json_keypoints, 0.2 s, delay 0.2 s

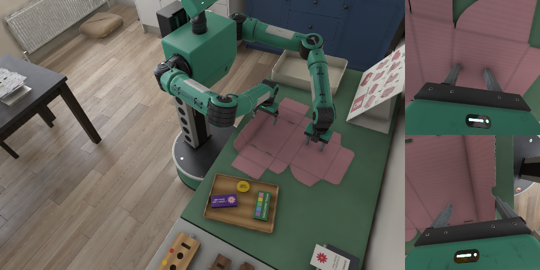R 430 24 53, -3 0 -100, -99 -10 3, 102. L 700 53 15, 1 -1 -100, 100 10 0, 59. Base. Camera 944 -818 1135, -49 40 -77, 72 68 -11
{"right": {"points": [433.8, 23.7, 173.3, 490.7, 29.9, 51.4, 369.4, 17.5, 55.2]}, "left": {"points": [699.8, 53.8, 134.8, 739.5, 56.8, 15.0, 661.3, 49.1, 14.7]}, "base": [0.0, 0.0, 0.000]}

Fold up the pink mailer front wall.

{"right": {"points": [476.3, 27.5, 179.6, 541.0, 34.0, 62.1, 421.3, 22.0, 57.3]}, "left": {"points": [696.7, 53.6, 123.8, 737.0, 56.8, 3.9, 657.1, 49.2, 3.7]}, "base": [0.2, 0.1, 0.000]}
